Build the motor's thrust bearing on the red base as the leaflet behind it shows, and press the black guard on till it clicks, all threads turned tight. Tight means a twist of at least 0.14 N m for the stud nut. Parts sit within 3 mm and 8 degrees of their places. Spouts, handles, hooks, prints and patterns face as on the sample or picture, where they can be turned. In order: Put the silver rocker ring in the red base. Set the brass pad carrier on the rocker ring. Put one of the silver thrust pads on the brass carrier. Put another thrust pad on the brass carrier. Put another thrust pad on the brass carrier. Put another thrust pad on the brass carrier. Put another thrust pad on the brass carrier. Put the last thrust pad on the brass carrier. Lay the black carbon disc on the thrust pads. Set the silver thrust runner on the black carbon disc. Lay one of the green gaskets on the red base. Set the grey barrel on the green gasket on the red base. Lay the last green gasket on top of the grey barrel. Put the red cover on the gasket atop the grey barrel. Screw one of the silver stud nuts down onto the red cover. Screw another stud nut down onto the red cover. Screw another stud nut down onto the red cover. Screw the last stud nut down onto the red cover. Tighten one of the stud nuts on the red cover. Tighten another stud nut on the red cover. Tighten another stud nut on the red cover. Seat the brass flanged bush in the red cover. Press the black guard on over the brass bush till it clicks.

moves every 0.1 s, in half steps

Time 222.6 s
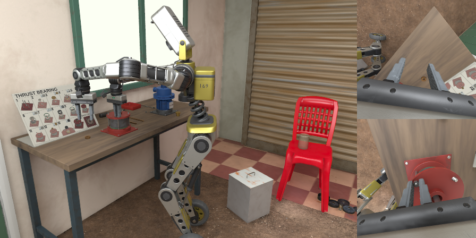C517 R413616640500600500420500560013e440565706 L387601578500600500401500512051e450536542

R499502501500610500500
R499502501500610500500
R499502501500612500500
R499502501500612500500
R499502501500610500500
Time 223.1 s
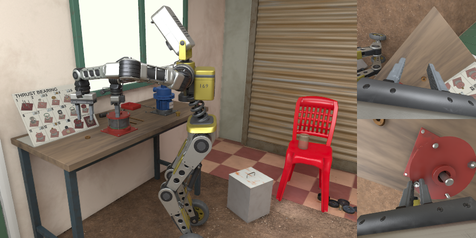C517 R413616639500600500509500600013e440568706 L387601578500600500401500512051e450536542

R499502501501608499500e503518494
R499502501501594499500
R499502501501572501500
R499502501501542501500
hold
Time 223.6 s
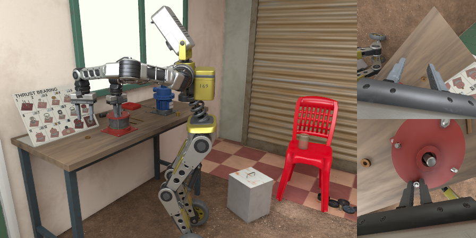C517 R413616639500600500573500568013e441570705 L387601578500600500401500512051e450536542

hold
hold
R499502501500500500510
hold
hold
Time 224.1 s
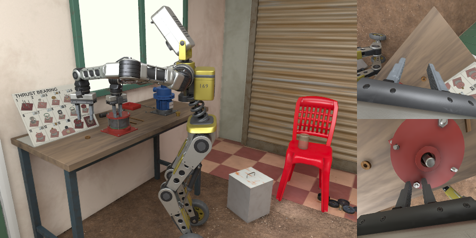C517 R413617640500600500574500567023e441571705 L387601578500600500401500512051e450536542

R500500500
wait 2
R501468507 L496526496500494500500
R502436517e493458517 L491552490500486500500
R504420534e493436534 L489560488500484500500
R507424553e499430555 L492550491500488500500
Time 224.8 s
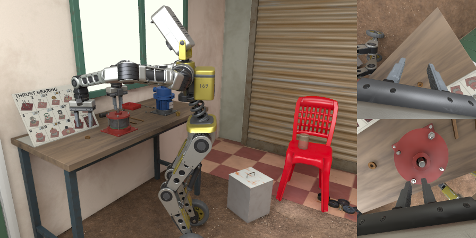C517 R413604645500600500574500567023e440563709 L386610576500600500400500503051e448539543

R511428571e506430570 L496528496500492500500e494512503
R510434583e516438577 L499508499e499500501
R511442590e523444582 Le500500500
R512448594e531452582
R512454600e538466584 L500502500
